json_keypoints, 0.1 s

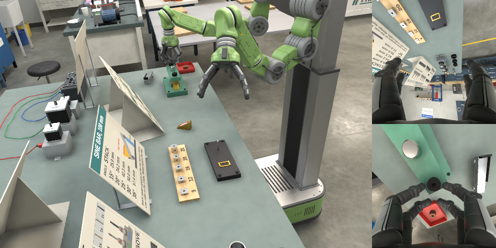R 535 -347 127, 0 0 -100, 82 -57 0, 33, tips 18 -24 146, 18 25 146, -18 13 143, -18 -13 143. L 535 435 285, 30 57 -77, -88 47 0, 126, tips 18 74 147, 18 -74 147, -18 -74 147, -18 74 147. Base. Camera 851 1255 737, -18 -82 -54, -96 27 -8
{"right": {"points": [535.5, -346.7, 246.5, 513.3, -331.7, 126.5, 557.2, -361.9, 126.5], "thumb": [18.2, -24.1, 146.0], "index": [18.4, 25.1, 146.5], "middle": [-18.4, 13.1, 143.2], "ring": [-18.4, -13.2, 143.2]}, "left": {"points": [498.5, 367.0, 376.7, 470.5, 469.4, 284.6, 599.4, 400.5, 284.9], "thumb": [18.4, 74.0, 146.6], "index": [18.4, -74.1, 146.5], "middle": [-18.4, -74.1, 146.5], "ring": [-18.4, 74.1, 146.5]}, "base": [0.0, 0.0, 0.000]}

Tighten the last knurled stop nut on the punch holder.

{"right": {"points": [542.3, -348.8, 250.0, 513.5, -343.6, 130.1, 570.3, -354.7, 129.9], "thumb": [18.2, -26.3, 147.1], "index": [18.4, 26.5, 146.5], "middle": [-18.4, 24.5, 146.3], "ring": [-18.4, -24.6, 146.3]}, "left": {"points": [498.2, 366.9, 376.9, 470.3, 469.3, 284.8, 599.1, 400.5, 285.1]}}
